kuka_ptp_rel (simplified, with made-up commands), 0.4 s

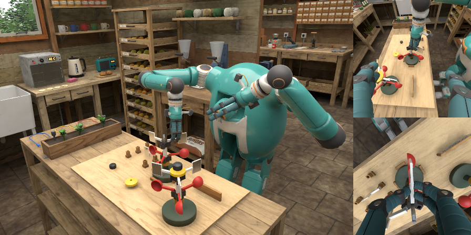R joints 91 51 -65 112 88 -92 21, 427 -89 199, 12 2 -99, 51 86 8, 3, tips 0 -10 145, 12 9 147, -12 9 147. L joints 59 59 -4 105 -66 93 -125, 428 171 384, 7 -78 -62, -99 0 -11, 126, tips 0 75 145, 12 -74 147, -12 -74 147. Torso joints 478. Base. Camera 1182 685 715, -66 -66 -36, -70 72 -3

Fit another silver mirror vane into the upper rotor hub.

R: PTP_REL {A1 -0.07, A2 0.01, A3 -0.06, A4 0.12, A5 -0.10, A6 0.07, A7 0.09}
R: GRIP(0.0)
R: SET_thumb({thumb_x 0.0, thumb_y -2.9, thumb_z 2.2})
R: SET_index({index_x 0.0, index_y 2.3, index_z 0.8})
R: SET_middle({middle_x 0.0, middle_y 2.3, middle_z 0.6})
